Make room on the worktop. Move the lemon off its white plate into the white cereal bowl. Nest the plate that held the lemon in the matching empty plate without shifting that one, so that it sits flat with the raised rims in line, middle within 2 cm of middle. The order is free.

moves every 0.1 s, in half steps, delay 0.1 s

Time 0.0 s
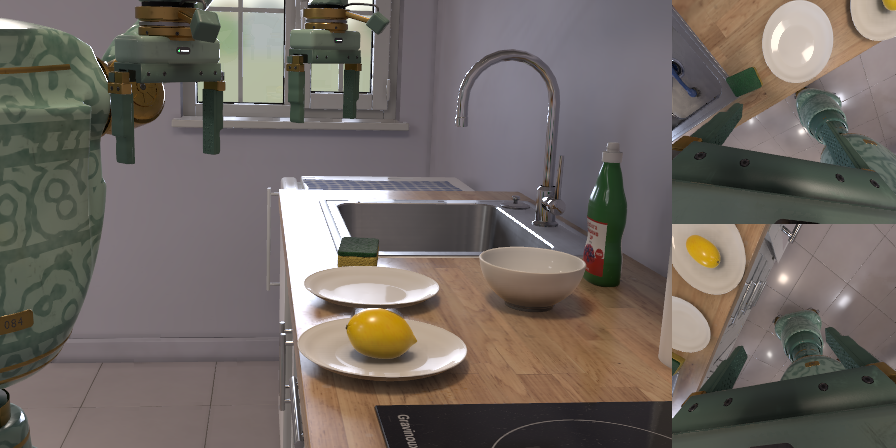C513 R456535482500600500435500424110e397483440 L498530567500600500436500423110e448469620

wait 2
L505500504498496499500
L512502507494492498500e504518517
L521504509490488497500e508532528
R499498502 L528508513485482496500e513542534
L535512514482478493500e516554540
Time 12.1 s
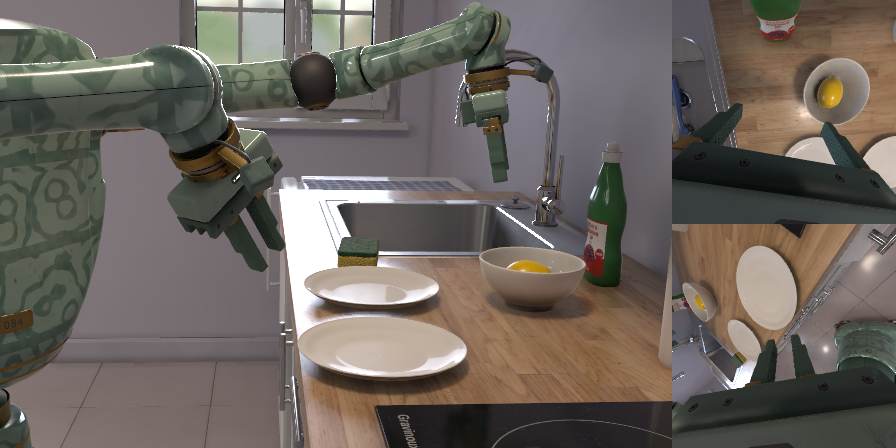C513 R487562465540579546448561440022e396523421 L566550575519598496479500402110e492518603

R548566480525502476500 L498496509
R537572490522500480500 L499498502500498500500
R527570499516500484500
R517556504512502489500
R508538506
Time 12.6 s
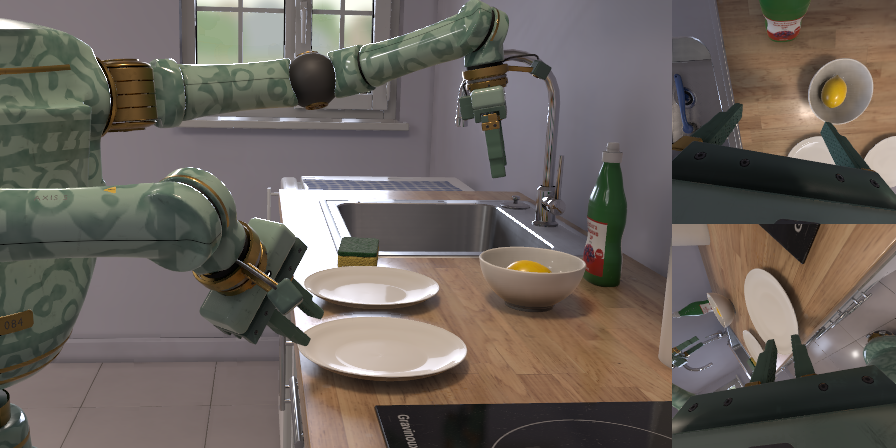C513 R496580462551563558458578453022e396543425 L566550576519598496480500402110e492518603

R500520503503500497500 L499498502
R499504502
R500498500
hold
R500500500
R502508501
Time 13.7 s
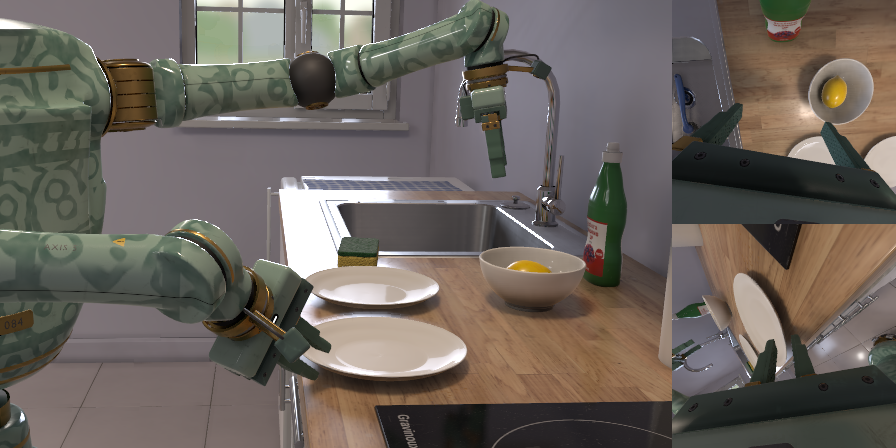C513 R498588463552562559459579454022e398548429 L567550576519598496480500402110e492518603

R502512501
hold
hold
R505502507 L500500500
R511500512
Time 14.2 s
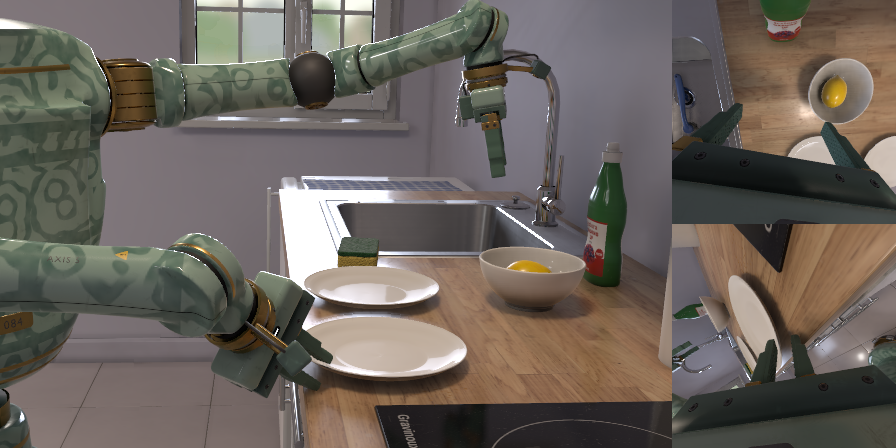C513 R499590463552562559459579454021e398548429 L566550576519598496480500402110e492518603

R516500518
R516500521
R516500521
R513500519
R506504508
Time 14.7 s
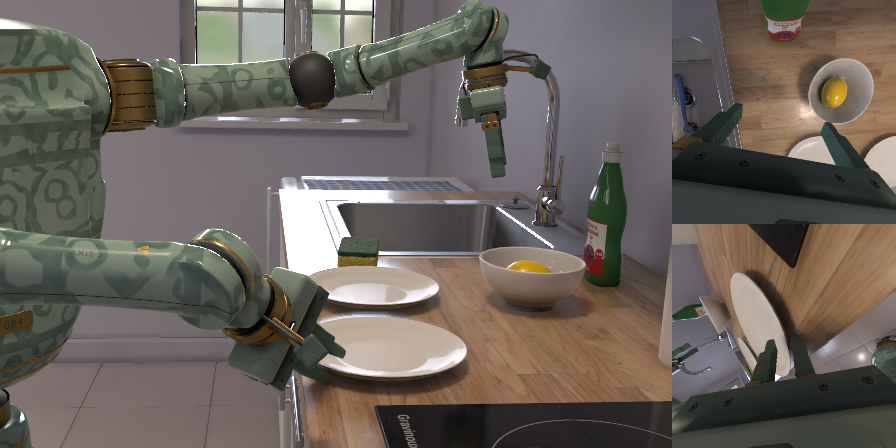C513 R503590468552562559459579454021e402548434 L566550576519598496480500402110e492518603

R500506500500500500491
R497510497
R495510496
R497506497500500500488
hold
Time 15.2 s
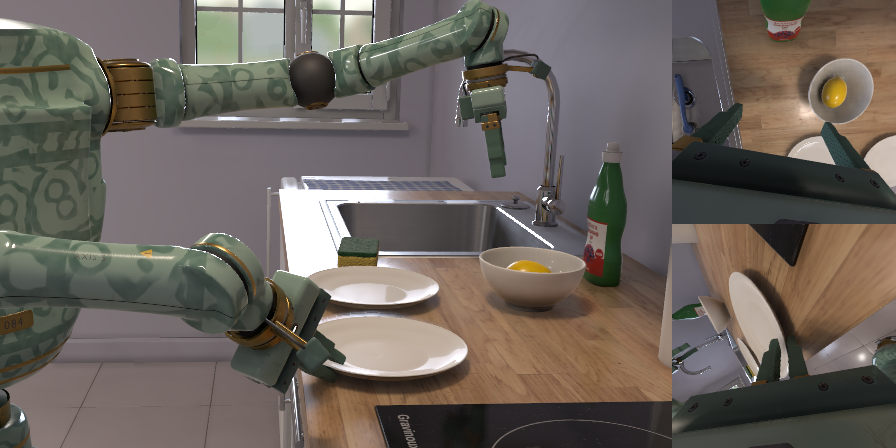C513 R502591468552561560460579454005e402549434 L566550576519598496480500402110e492518603

hold
hold
hold
hold
R497486500
R498466506
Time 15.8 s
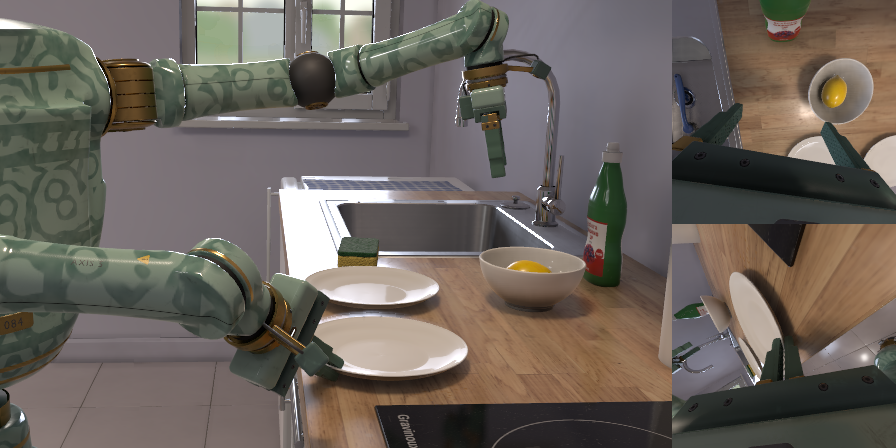C513 R502591468552561560460580455004e402549434 L566550576519598496480500402110e492518603

R497438516
R497424531
R497432557
R498450584
R498474600
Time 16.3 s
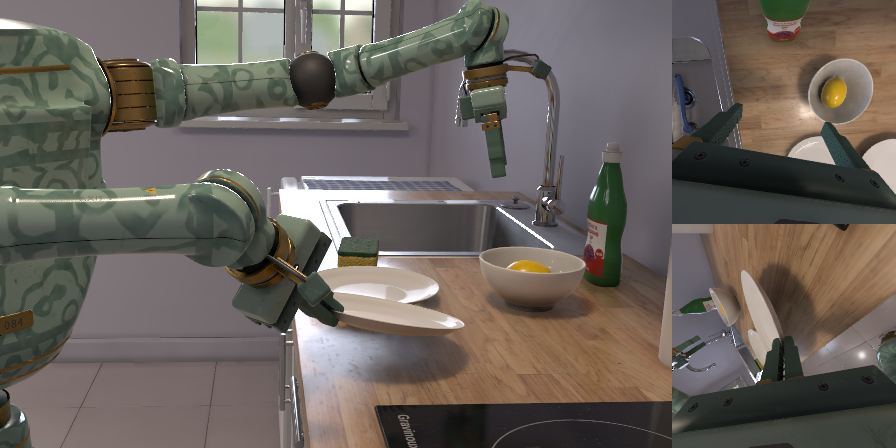C513 R502576479552563558458578453004e403540432 L566550576519598496480500402110e492518603

R497490607
R496498608
R497500607
R496500608
R497500607
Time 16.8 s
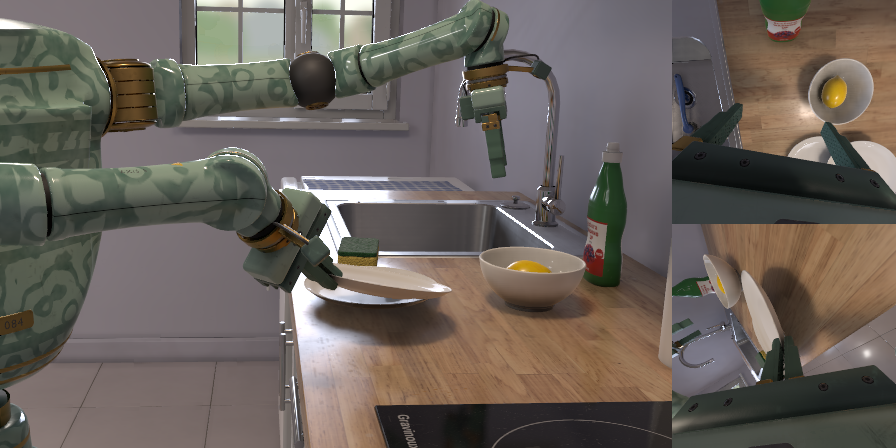C513 R502576507552563558458578453004e410539442 L566550576519598496480500402110e492518603

R495498603
R496500593
R496498570
R497498544503500497500
R499496520
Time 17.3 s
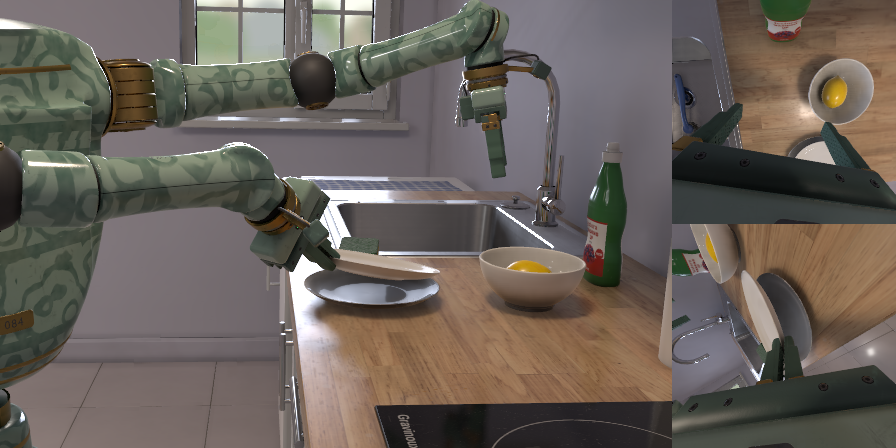C513 R502576528552562558459578453004e415539453 L567550576519598496480500402110e492518603

hold
hold
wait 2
R497496500
R497496500503500497500
hold
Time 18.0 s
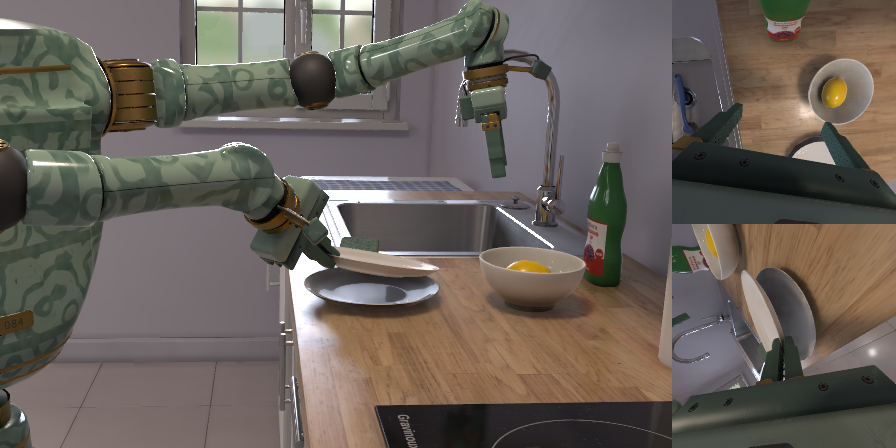C513 R502576529552562559459579453004e415539454 L567550576519598496480500402110e492518603

hold
hold
R502512504
R505528509
R504536511
R501532506
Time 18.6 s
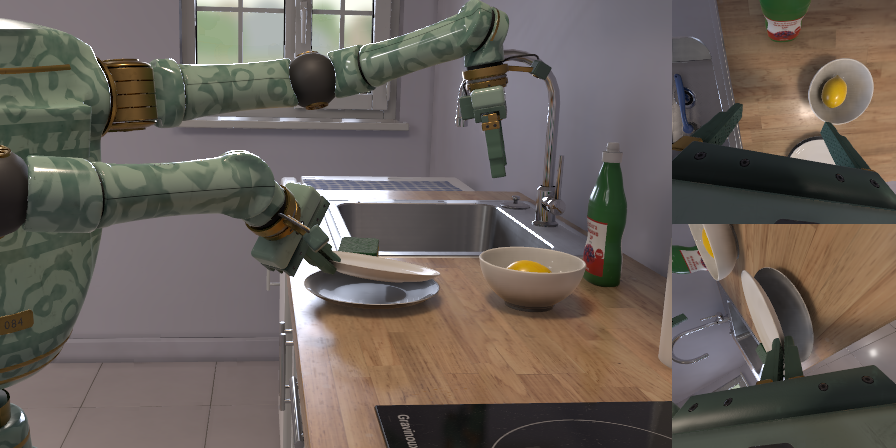C513 R503581531552561559460579454004e415542456 L567550576519598496480500402110e492518603

R497528500
R497524497
R498514499
hold
hold
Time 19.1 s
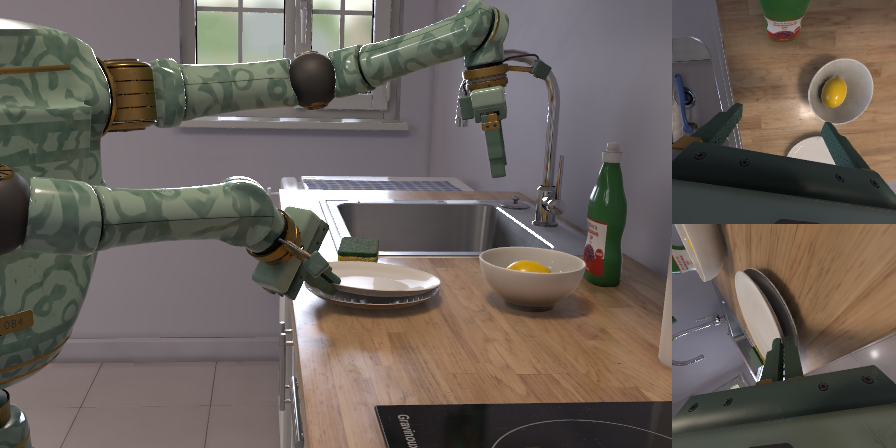C513 R502587531553561559460579454004e415545457 L566550576519598496480500402110e492518603

hold
hold
R500494503
R502492504499500502511
R502494504
hold
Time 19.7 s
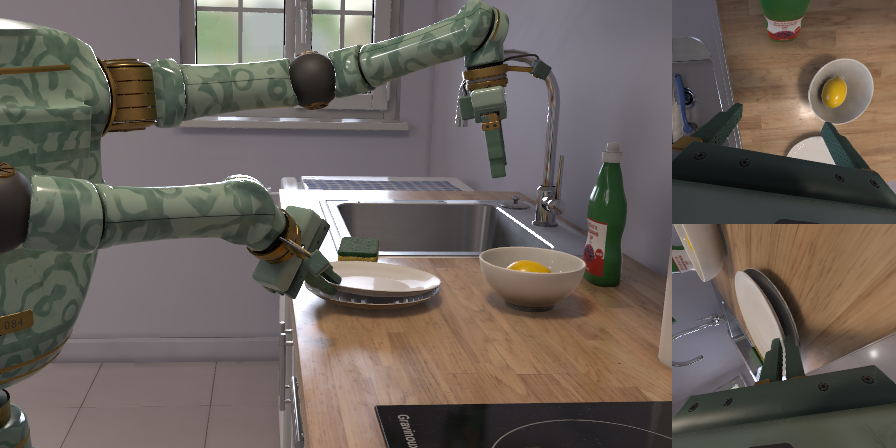C513 R503586531552562559459579453015e415544458 L566550576519598496480500402110e492518603

hold
R498496499
R491492492
R484486484
R478476476
R476462475
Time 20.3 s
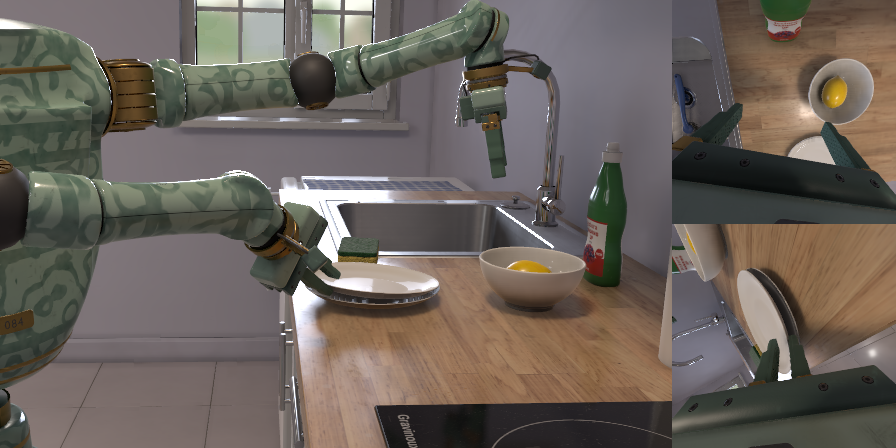C513 R501584529552562559459579453015e414543452 L566550576519598496480500402110e492518603

R476442472
R476424472500500500540
R478412476500500500540e491456464
R483410483500500500540
R488428490500500500540
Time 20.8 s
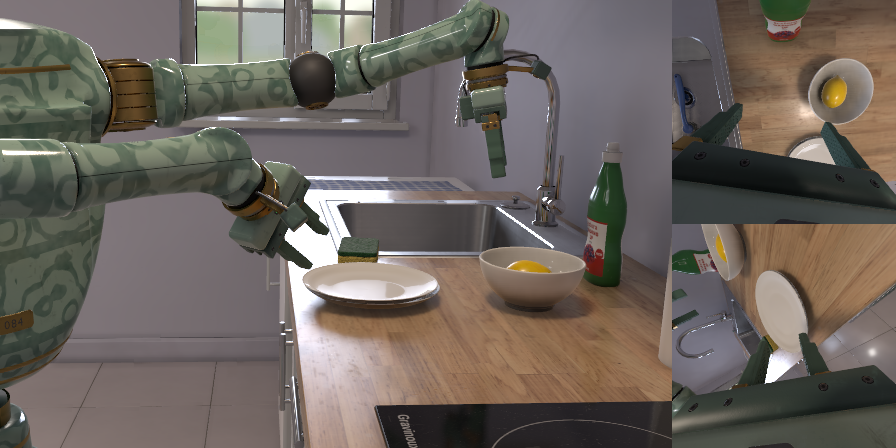C513 R495566522553561559460579454066e411532442 L566550576519598496480500402110e492518603

R492452494500498500540
R495476496502498501515
R498490499
R500498500500500500500
hold
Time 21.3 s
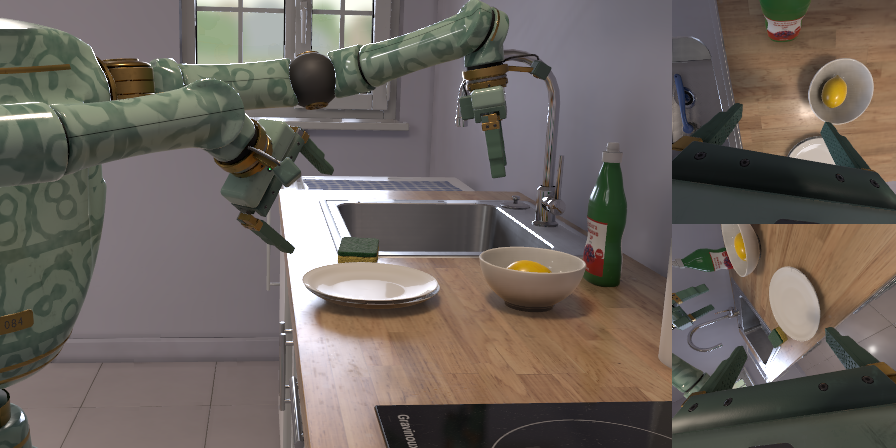C513 R494557521552561560459579454110e411528441 L566550576519598496480500402110e492518603

hold
hold
hold
hold
hold
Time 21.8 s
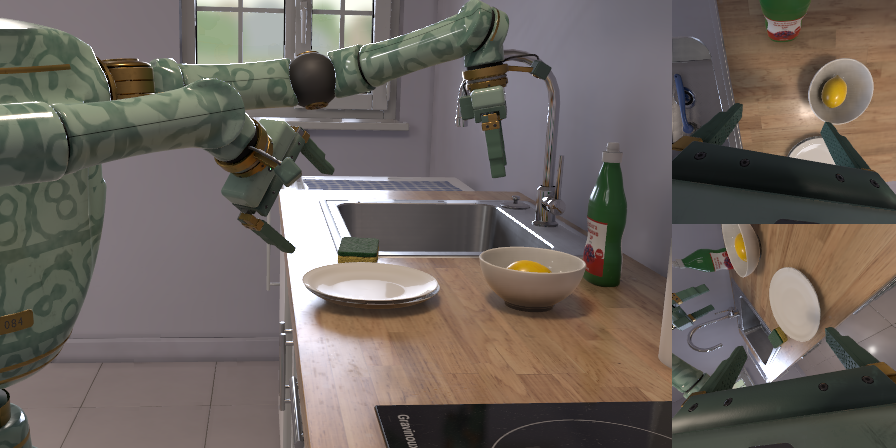C513 R494557521552561559460579454110e411528441 L566550576519598496480500402110e492518603

hold
hold
hold
hold
hold
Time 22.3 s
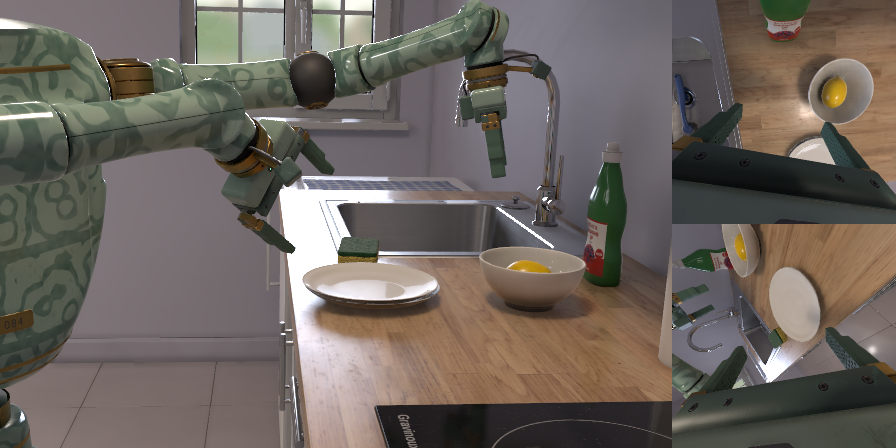C513 R494557521552561559460579454110e411528441 L566550576519598496480500402110e492518603

done
